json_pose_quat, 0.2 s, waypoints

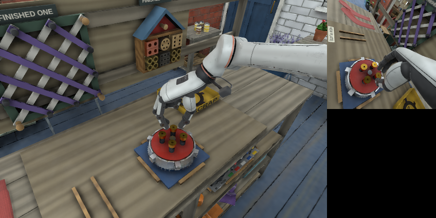R 600 30 142, 0 1 -100, 71 70 0, 30, tips 21 41 176, 33 92 178, 9 92 178, -14 57 94, -31 56 84. Base. Camera 238 390 614, 59 -51 -63, -63 -77 3
{"arm": {"position": [0.600, 0.030, 0.142], "rotation": [0.001, -0.384, -0.923, -0.002], "gripper": 0.030, "thumb": [0.021, 0.041, 0.176], "index": [0.033, 0.092, 0.178], "middle": [0.009, 0.092, 0.178], "ring": [-0.014, 0.057, 0.094], "little": [-0.031, 0.056, 0.084]}, "base": [0.000, 0.000, 0.000]}

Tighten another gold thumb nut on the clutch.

{"arm": {"position": [0.600, 0.029, 0.132], "rotation": [0.007, -0.377, -0.926, -0.001], "middle": [0.009, 0.093, 0.177], "ring": [-0.014, 0.058, 0.093], "little": [-0.030, 0.056, 0.084]}}
